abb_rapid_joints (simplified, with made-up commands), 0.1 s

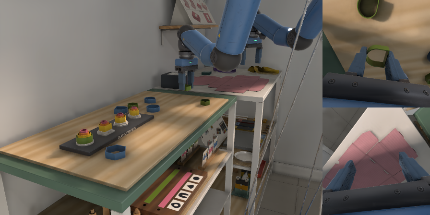R joints 7 29 85 0 -114 -7, 591 -277 152, 0 0 -100, 0 100 0, 94. L joints -8 17 92 0 -108 22, 529 151 82, 1 0 -100, -23 97 0, 41. Torso joints 773. Base. Camera -490 789 335, 86 -43 -28, -45 -89 -2
T_ROB_R: MoveAbsJ [6.8,29.3,85.0,0.0,-114.3,-6.8], v10, fine, tool0;
T_ROB_R: g_MoveTo 94.0;
T_ROB_L: MoveAbsJ [-8.1,16.6,91.8,0.0,-108.0,21.6], v10, fine, tool0;
T_ROB_L: g_MoveTo 40.8;
Set_torso [772.8];
Set_base [0.0,0.0,0.0];

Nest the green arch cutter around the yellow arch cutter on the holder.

T_ROB_L: MoveAbsJ [-1.2,12.0,99.1,-0.4,-111.2,29.1], v400, fine, tool0;
T_ROB_L: g_MoveTo 35.9;
